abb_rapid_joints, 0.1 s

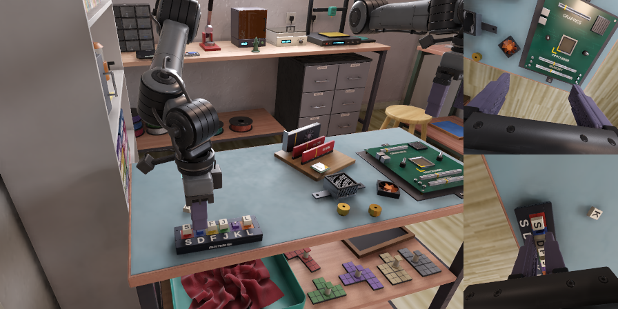R joints 16 21 13 54 -49 -68 -50, 462 -456 57, 0 0 -100, -97 22 0, 17. L joints 18 -4 -12 85 1 -103 12, 524 139 217, 0 0 -100, 0 100 0, 94. Torso joints 702. Base. Camera 908 -599 472, -78 38 -50, 43 90 0
T_ROB_R: MoveAbsJ [15.9,21.3,13.2,54.4,-48.9,-68.3,-49.5], vmax, fine, tool0;
T_ROB_R: g_MoveTo 16.7;
T_ROB_L: MoveAbsJ [18.2,-3.8,-12.3,84.8,1.2,-103.3,11.7], vmax, fine, tool0;
T_ROB_L: g_MoveTo 94.0;
Set_torso [701.6];
Set_base [0.0,0.0,0.0];

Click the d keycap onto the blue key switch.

T_ROB_R: MoveAbsJ [15.8,21.4,12.4,53.6,-47.9,-67.4,-49.9], vmax, fine, tool0;
T_ROB_R: g_MoveTo 0.0;
Set_base [0.1,0.0,0.0];
